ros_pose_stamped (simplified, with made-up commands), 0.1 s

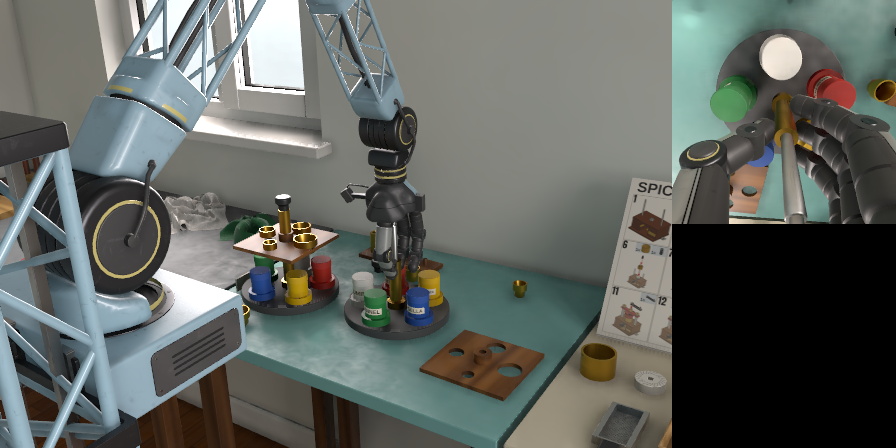R 697 -1 114, 5 1 -100, 98 18 5, 17, tips 0 -20 176, 30 14 177, 0 21 179, -30 16 177. Camera -401 -733 713, 73 58 -36, 61 -79 -5
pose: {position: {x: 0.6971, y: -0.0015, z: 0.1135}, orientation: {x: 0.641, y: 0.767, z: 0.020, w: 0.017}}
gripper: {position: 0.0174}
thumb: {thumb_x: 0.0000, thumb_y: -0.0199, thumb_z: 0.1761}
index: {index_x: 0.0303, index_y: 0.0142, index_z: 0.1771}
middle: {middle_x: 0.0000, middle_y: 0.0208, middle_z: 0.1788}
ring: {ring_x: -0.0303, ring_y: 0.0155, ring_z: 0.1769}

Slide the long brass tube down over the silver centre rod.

pose: {position: {x: 0.6969, y: -0.0007, z: 0.1121}, orientation: {x: 0.641, y: 0.767, z: 0.020, w: 0.018}}
gripper: {position: 0.0029}
thumb: {thumb_x: 0.0000, thumb_y: -0.0149, thumb_z: 0.1741}
index: {index_x: 0.0303, index_y: 0.0152, index_z: 0.1771}
middle: {middle_x: 0.0000, middle_y: 0.0121, middle_z: 0.1766}
ring: {ring_x: -0.0303, ring_y: 0.0152, ring_z: 0.1768}
